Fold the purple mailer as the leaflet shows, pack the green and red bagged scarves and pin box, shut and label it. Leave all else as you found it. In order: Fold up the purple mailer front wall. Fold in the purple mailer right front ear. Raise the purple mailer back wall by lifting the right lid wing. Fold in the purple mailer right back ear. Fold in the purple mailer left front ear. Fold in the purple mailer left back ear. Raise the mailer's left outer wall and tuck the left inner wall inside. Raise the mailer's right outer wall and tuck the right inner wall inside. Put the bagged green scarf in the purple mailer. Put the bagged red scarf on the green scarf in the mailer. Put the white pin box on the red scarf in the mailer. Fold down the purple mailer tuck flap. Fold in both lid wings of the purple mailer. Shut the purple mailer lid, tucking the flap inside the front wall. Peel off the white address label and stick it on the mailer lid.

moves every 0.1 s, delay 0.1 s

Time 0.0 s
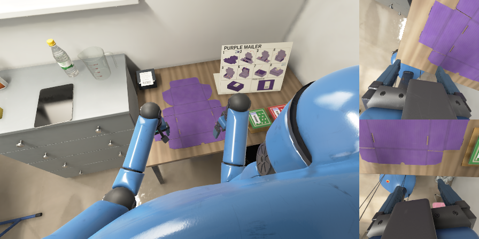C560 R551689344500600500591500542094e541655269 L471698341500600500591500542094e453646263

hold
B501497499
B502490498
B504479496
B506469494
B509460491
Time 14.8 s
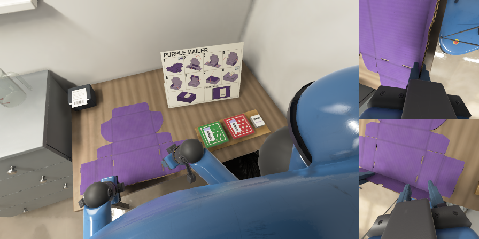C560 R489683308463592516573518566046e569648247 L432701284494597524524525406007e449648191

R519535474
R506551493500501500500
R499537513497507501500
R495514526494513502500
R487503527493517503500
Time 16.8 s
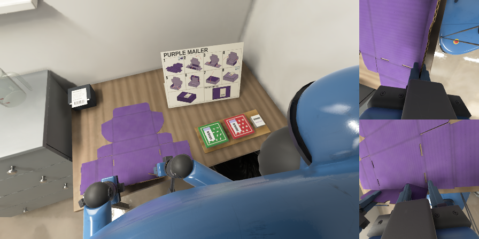C560 R478696303462591517591534523041e571649256 L432701284494597524523525406007e449648191

R514460530496498506500
R508475533494498509500
R503491539493497512500
R502498544492497514500
R503499550491497516500
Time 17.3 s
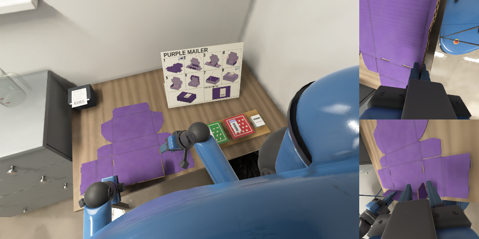C560 R484682322446584506583551522040e554652250 L432701284494597524524525406007e449648192

R503499555489496518500 L500500500500500499500
R503498557489496519500 L499497500500500497500
R504498557489496518500 L499494500501500495500
R504498556489496518500 L499492500501500495500
R503502552490496517500 L499492500501500495500
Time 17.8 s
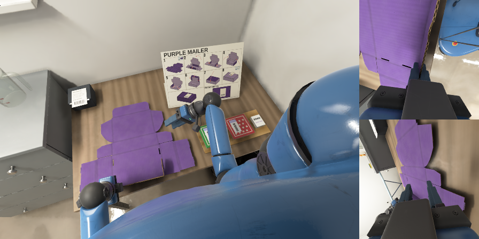C560 R485681353421560485558580514040e541655278 L432700284498597525524524406007e451648191

R500513544493497512500 L499493500501500495500
R497525537495499507500 L499494500501499496500
R486535525497500503500 L499496500501499497500
R474541512499500501500
R471532501
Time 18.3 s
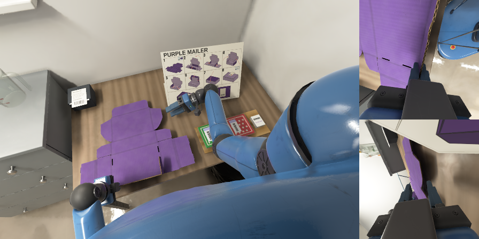C560 R482693373413542476542591507040e539647309 L431697284505596526527524407007e454649193

R476516495
R481505493
R482501493
R482500494
R483499495
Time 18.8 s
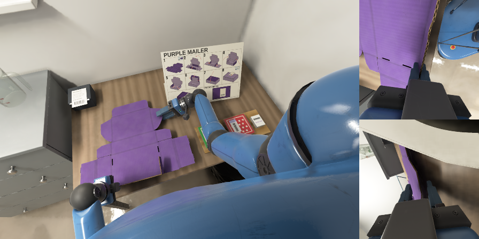C560 R470699371413543476543590507040e534645312 L432697284504596526527524407007e455649193

R488499496
R495500498
hold
R500499500
hold
R500500500500500500460
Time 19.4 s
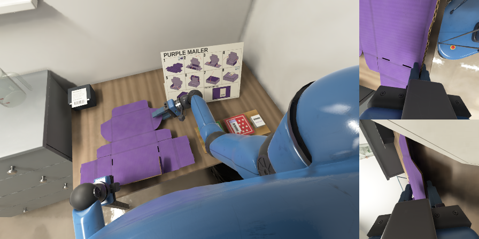C560 R466698370413543476543590507040e533645311 L431697284504596526527524407007e455649193

hold
hold
hold
L500499500500501500500
hold
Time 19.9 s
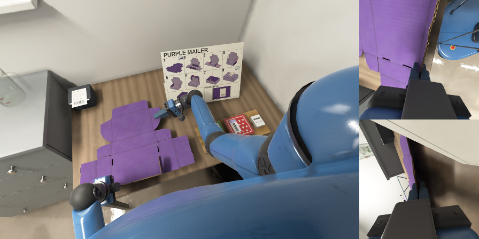C560 R465698370413543476543590507007e533645311 L432697284505596526527524407007e455649193

hold
R500496499507499504500 L501504500497501502500
R499490497517499510500 L502510501493501504500
R501485494523499513500 L502511501491501505500
R503483490524499513500 L502509501492501505500
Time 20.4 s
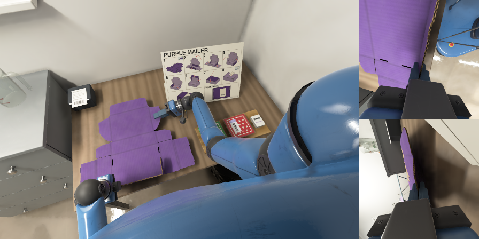C560 R465695369409538482533592523006e534647307 L432700284501598519525519405007e452650195

R504479486525499511500 L501505501496500504500
R504474482526499509500 L501502501499500501500
R504472477527499508500 L501501501
R504474473526499507500
R505477470526498508500 L500501502503500500500
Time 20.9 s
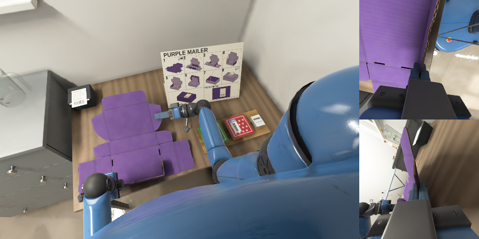C560 R468682361403526497518573565006e538654288 L432701284497599513524513404007e449651198

R505480467525497508500 L501501501505500501500
R506484466525497507500 L501501501506499501500
R506487465525497507500 L501501501507499501500
R507491464525497507500 L500501501507500501500
R507495463525497507500 L500501501506500501500
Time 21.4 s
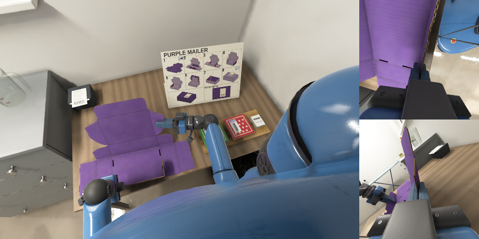C560 R472672345401511505509534594006e542655266 L432701284495598521523522405007e449649194

R507499465524494507500 L500501501505499501500
R506502468523490507500 L500501501505499501500
R505504471522486506500
R505506473521483504500 L500501502503500500500
R505508475520482502500 L501501502504500500500
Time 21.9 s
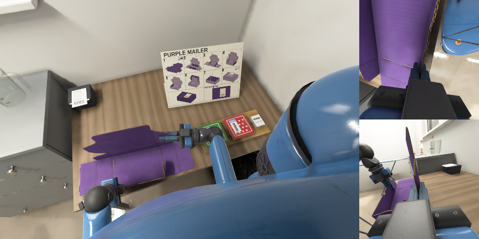C560 R477672329400499492492488599006e543654256 L432701283493596528523528407007e450647189

R505510475520482501500
R505512475521482500500 L501501501503500500500
R504514477521482498500 L501501501504500500500
R502511484515487498500
R500506493 L500501502
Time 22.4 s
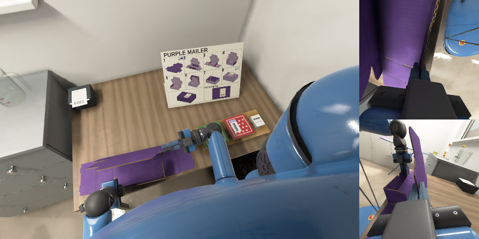C560 R480677317407508464465450579007e542655261 L432702283492594533522534409007e450646186

R497499504492504501500 L500501503499500499500
R495493514481514504500 L500501503497500499500
R493490520476521504500 L500501503496500498500
R492490522476523503500 L500501503495500498500
R492492526475521499500 L500501503495500498500
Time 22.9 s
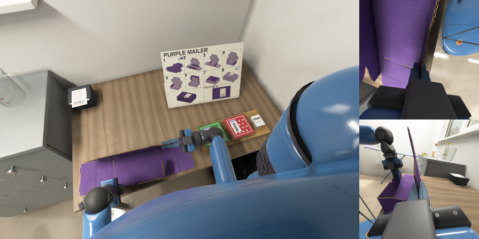C560 R478674323401498484486469594006e543654257 L432701283493596528523528407007e450647188

R491493530472516496500 L500501502496500499500
R489497536470510493500 L500501502496500499500
R488501540468505492500 L500501502496500499500
R489506541467503491500 L500501502496500499500
R489511540467503491500 L500501501496500499500
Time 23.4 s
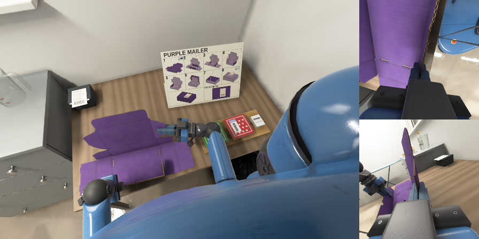C560 R473672341400507505506521598006e543654258 L432701284495598520524521405007e449649194

R492509527477502494500 L500501501
R496504511491501497500
R499501502498501499500
hold
R500499499500500500540
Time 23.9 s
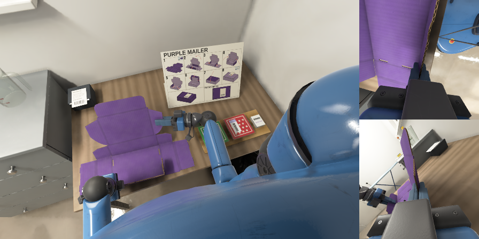C560 R471675351401516504511546588006e542655270 L432701284496598517524518405007e449650196

R500500500500500500540
R499500500499500500540
R499500500499500500540
R500499500500500500530
hold
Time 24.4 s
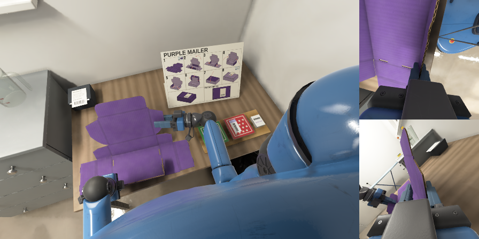C560 R470675350401516504511546588045e542655270 L432701284496598517524518405007e449650196

R501500500
R514507504503496495500
R534515509507489489500
R539521507509484484500
R534526499511482481500
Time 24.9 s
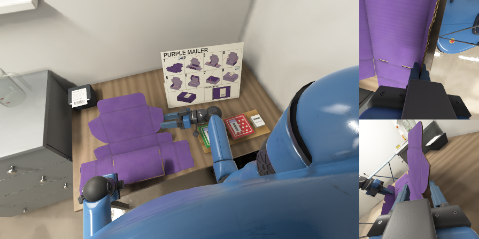C560 R480679353404526495506538592053e541655275 L432701285496598518524518405007e449650196

R527528492512481479500
R522528490512480479500
R512526489512480479500
R502524489512481479500
R494518492509487485500
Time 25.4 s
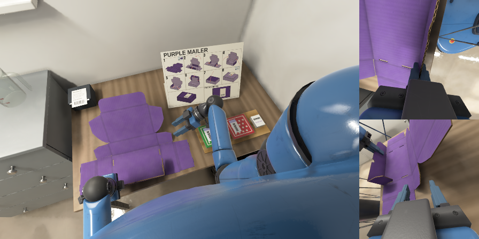C560 R491693348427563474482519597053e541654284 L432701284496598518524518405007e449650196

R487512494
R484509494500499499500
R484508494
R484508495
R484508495
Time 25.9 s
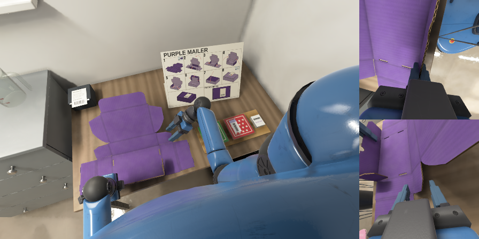C560 R484700345436571472475516596053e539654284 L432701284496598517524518405007e449650196

R489505496
R496502498
hold
hold
R501499497499500500460
R501498494497500499460
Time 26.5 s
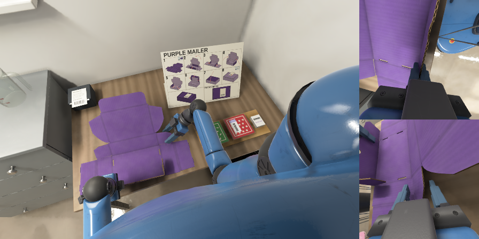C560 R480702343435571472476516596053e538654283 L432701284496598517524518405007e449650196

R501499493496500499460
R502499493496500499460
R502500491496500499469
R502502489496501498500
R501503487499512496500 L500501501498499500500
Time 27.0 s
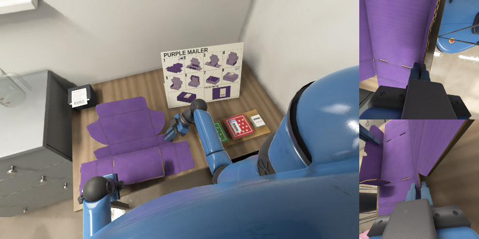C560 R481700341436570468476521595014e538654282 L432701284496598517523518404007e449650196

R501504485501523494500 L500501502496499499500
R499505484503529493500 L500501502496499499500
R498506485503530493500 L500502502496499499500
R496507486502530494500 L500502502496499499500
R495507488502530494500 L500501502496500499500
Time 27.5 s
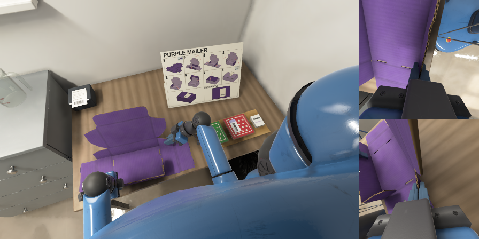C560 R481698335436576497518519597006e544655262 L432701285497599512524512404007e448651201

R493508489502530494500 L500501503496500499500
R493508490502529494500 L500501503496500499500
R492508492502527495500 L499501503497500499500
R491508494501526495500 L499501503497500499500
R490507495501527495500
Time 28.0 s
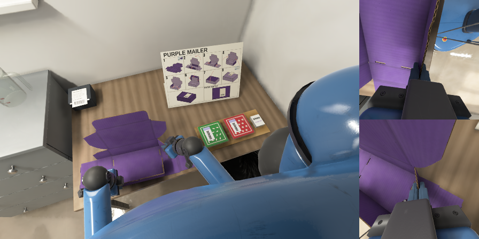C560 R479698329451580534567509574006e560650250 L432701285499600505524505403007e447653205

R490507495501527495500 L499501502498500499500
R490508496503526496500 L499501502497500499500
R491509496507525498500
R493510496509519500500 L500501501498500500500
R497510498508509501500
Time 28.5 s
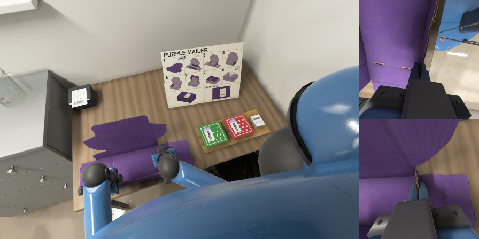C560 R475699325479578559595501532006e562652264 L432701285500600501524501403007e447653207

R499510500505502501500
hold
hold
R494507514499497500500 L500501511499497500500
R489504528499493500500 L499501520499494500500
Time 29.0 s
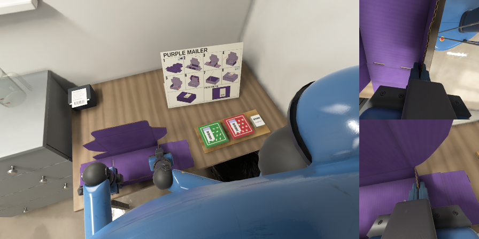C560 R474699325482571568597500525006e561653266 L432701285500600501525501403007e447653208

R486503537500492500500 L499501526500492500500
R486503538500492499500 L499501527500492500500
R485503537500492500500 L499501526500492500500
R487503533500492500500 L500501523500493500500
R492503521 L500501515500496500500
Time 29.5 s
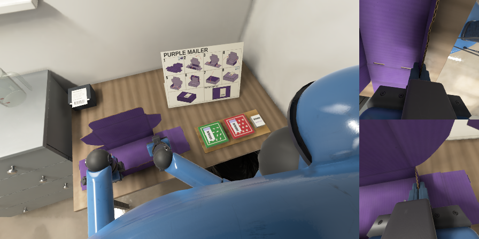C560 R467699342473572564592500538006e552654265 L431701297500600500538500408007e445655219

hold
L500501501500500500500
hold
L500501500500500500539
hold
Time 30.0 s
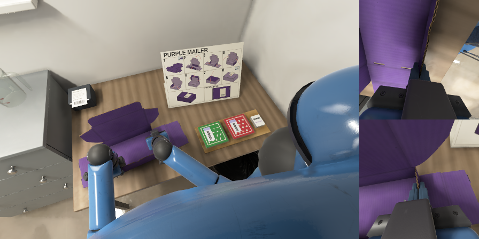C560 R465699347471572563591500542006e549655266 L431701301500600500542500409007e444655223

hold
hold
hold
hold
L500500501
hold
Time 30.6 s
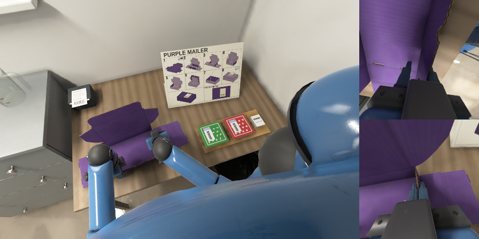C560 R465699347471572563591500542006e549655266 L431701301500600500542500409046e444655223

L497499500500499500500
L482497495502497498500
L465494490504495497500
L458493488505495496500
L459494489505493496500
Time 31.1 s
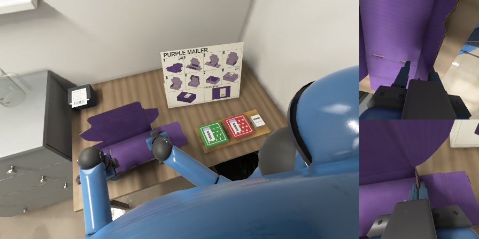C560 R465699347471572563591500542006e549655266 L424700298503600503546502411046e445655221

L468496500506483494500
L477499513506473492500
L486501519504469492500
L492501520503468491500
L500502519503468489500
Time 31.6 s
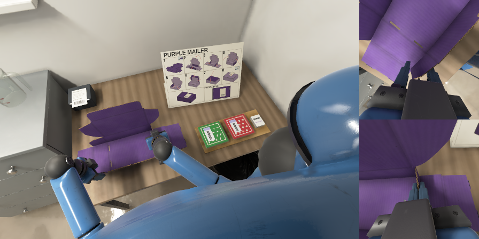C560 R466699347471572563591500542006e549655266 L408698300511598517575502434046e444655225

L508502519502468489500
L519503515500468489500
L527503513500468488500
L529503507499468488500
L528503501498468487500
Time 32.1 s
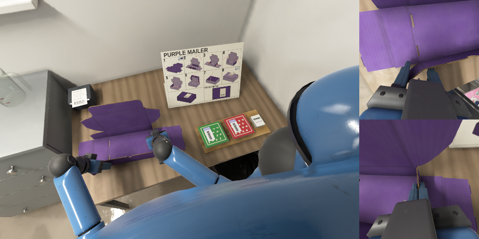C560 R466699348472571564592500540006e549655266 L414699308518595527598485489045e444655225

L528504493497469487500
L525503489498471487500
R496503496499497500500 L497503495502481490500
L462501501506492494500
L442496502508497497500
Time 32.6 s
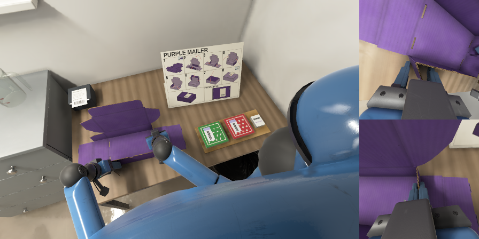C560 R465699348471571564591500541006e549655266 L422701305521591535586466539046e449654216

L439493501508497499500
L443495514512495501500
L447498530515493502500
L452500541515492503500
L460501546513492503500
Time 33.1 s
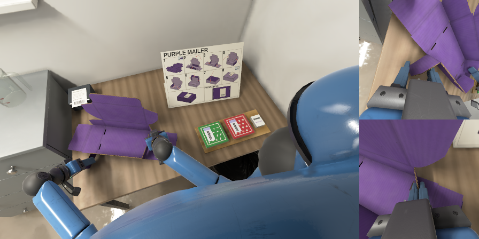C560 R464699346469572562590501544006e549655266 L392698312519581555582456537047e441655228

L489502546
L515502541502499501500
L518501525501500501500
L509500509
hold
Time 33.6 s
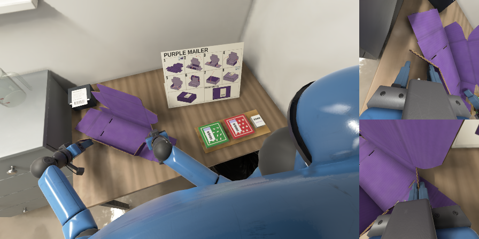C560 R465699347471572563591500542006e549655266 L387699332513574566580453537045e434654236

hold
hold
L503500486
L508500472499500501500
L515500469499500502500
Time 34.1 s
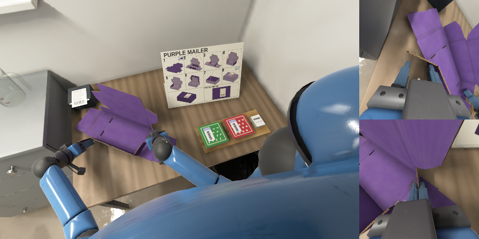C560 R465699347470571563591500542006e549655265 L388699330513574566580453537046e435654234

L520500473499500503500
L526501480499500503500
L530501487498500503500
L533501497498500503500
L533501506499500503500
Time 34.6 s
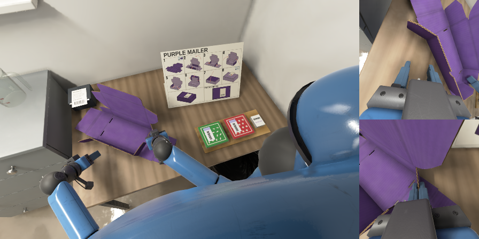C560 R465699347470571563591500542006e549655266 L400699318509576564583459538046e448655221

L530501513499500503500
L524501519499500503500
L516500526499500502500
L508500526499500502500
R500503500 L496500501500501499500
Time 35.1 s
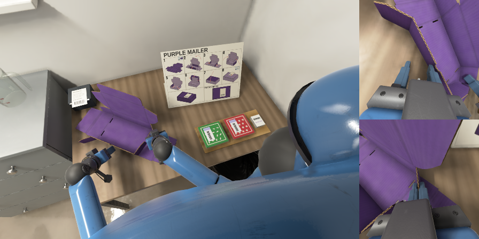C560 R465699347471571564591500542006e549655266 L414700326504578562585464540045e447655218

L484500473501501496500
L471499467502500494500
L461499473500501493500
L456501477496503493500
R500503501499500500500 L455501477493505492500
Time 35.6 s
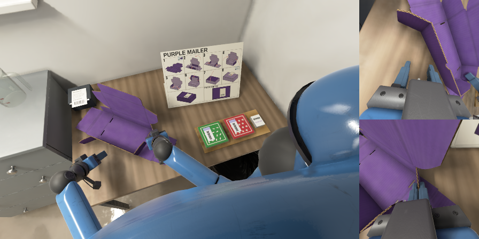C560 R465699347470571563591500542006e549655266 L403699317510577563582458538046e449655220

R500503501498500503500 L456502476491506492500
R501504501496500507500 L456502475490507492500
R502504501495500509500 L457501474489507492500
R503504502495500510500 L459501476490506492500
R503504502495499510500 L474501486494504495500
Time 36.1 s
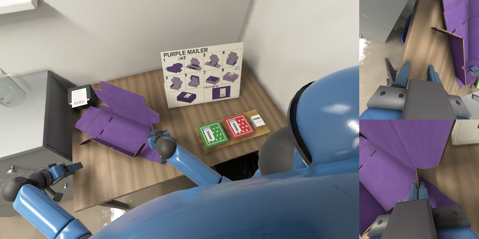C560 R466699347464571560590511542006e551654264 L379700303529583548580451536046e431654233

R503504502495499509500 L491500495
R502503501497500505500
R501503501
hold
hold
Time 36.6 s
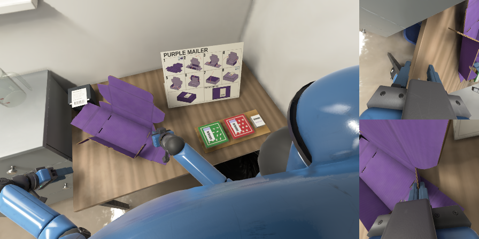C560 R467699348455569556588524541006e552654261 L373700299534584543579450536046e423652236

hold
hold
L508501504
L515501508
L518502509
